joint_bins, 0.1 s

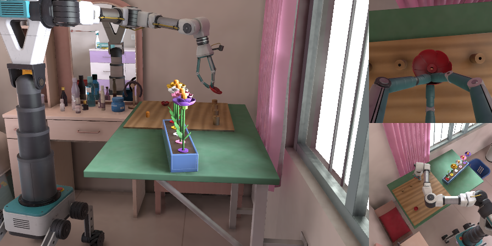R joints 90 18 97 96 98 72 -90, 334 -785 944, 1 -22 -98, -91 41 -10, 2, tips 0 -5 199, 5 3 199, -10 5 199. Torso joints 389. Base. Camera -1352 -1036 1253, 94 21 -28, 23 -97 2

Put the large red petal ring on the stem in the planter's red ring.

126 122 121 136 117 131 152 0 128 128 128 128 128 128 128 128 128 128 128 128 128
